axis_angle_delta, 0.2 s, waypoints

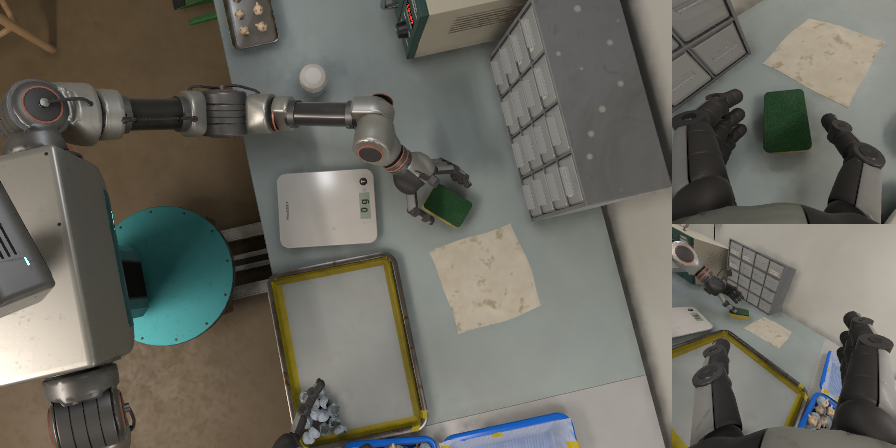R 472 -377 999, 90 44 -7, 42 -80 44, 126, tips 0 -75 145, 23 74 147, 0 74 147, -23 74 147. L 788 -10 814, 58 -57 -58, -76 -63 -14, 90, tips 0 54 145, 23 -54 147, 0 -54 147, -23 -54 147. Camera 518 -127 2104, 2 9 -100, 98 -22 0

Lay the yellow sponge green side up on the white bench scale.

right position: 0.0 0.0 0.0
left position: 0.9 -0.8 -2.0; rotation: 0.05 -0.09 -0.99 0.5; gripper: 8.2; thumb: 0.0 -0.4 0.0; index: 0.0 0.6 0.0; middle: 0.0 0.6 0.0; ring: 0.0 0.6 0.0
